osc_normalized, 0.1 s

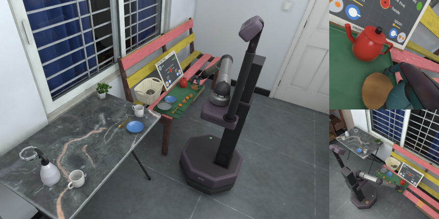R 424 -549 530, 0 1 -100, 87 -50 -1, 96, tips 15 -12 123, 24 103 125, 7 106 125, -10 40 66, -21 39 59. Base. Camera -159 1415 1771, 33 -71 -62, -88 -47 7

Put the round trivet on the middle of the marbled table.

[0.000, 0.000, -0.003, 0.000, 0.000, 0.000, -1.00, 0.000, 0.000, 0.000, 0.000, 0.000, 0.000, 0.000, 0.000, 0.000, 0.000, 0.000, 0.000, 0.000, 0.000, 0.000, 0.000, 0.000, 0.000]
